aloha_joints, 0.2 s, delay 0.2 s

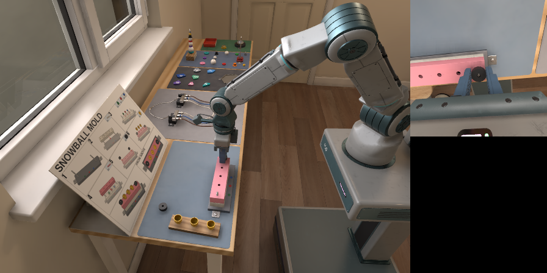R joints -30 38 -35 107 31 44 165, 551 28 71, 0 0 -100, -12 -99 0, 26. Torso joints 474. Base. Camera 556 713 740, 6 -76 -64, -100 -6 -3
[-0.524, 0.668, -0.617, 1.870, 0.541, 0.776, 2.875, 0.23, 0.474, 0.000, 0.000, 0.000]

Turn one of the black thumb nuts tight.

[-0.518, 0.667, -0.603, 1.871, 0.527, 0.770, 2.833, 0.33, 0.474, 0.000, 0.000, 0.000]
